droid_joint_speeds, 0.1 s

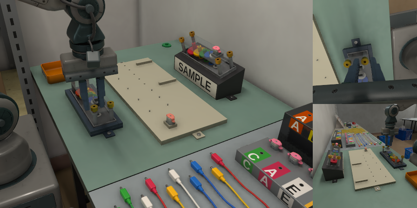R joints -25 -24 -37 137 -16 64 -86, 284 -94 898, 0 0 -100, -100 10 0, 23. Torso joints 333. Camera 112 -695 1275, 41 74 -53, 88 -48 1

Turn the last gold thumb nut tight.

[-0.82, -0.27, -0.51, -0.04, -0.34, 0.21, -1.72, 0.79, -0.006]
